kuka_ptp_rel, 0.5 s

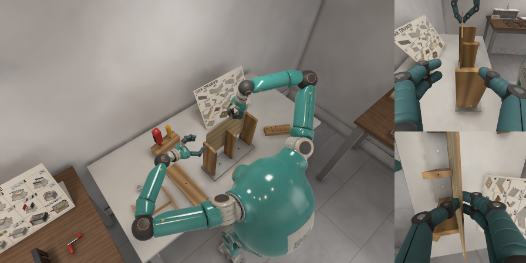R joints 143 75 -98 117 -62 80 -117, 415 -156 344, 16 6 -98, 98 5 17, 0, tips 0 -7 144, 12 6 146, -12 6 146. L joints 72 92 -51 125 -21 37 -160, 401 99 327, 7 -94 -33, -100 -7 -3, 60, tips 0 39 146, 12 -38 146, -12 -38 147. Torso joints 450. Base. Camera -181 536 1403, 48 -36 -80, -61 -79 -2

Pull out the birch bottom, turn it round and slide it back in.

R: PTP_REL {A1 -4.63, A2 -0.14, A3 -4.07, A4 5.64, A5 -6.47, A6 -8.06, A7 2.88}
L: PTP_REL {A1 -0.05, A2 -0.06, A3 -0.06, A4 -0.01, A5 -0.04, A6 -0.03, A7 -0.02}
L: GRIP(60.4)
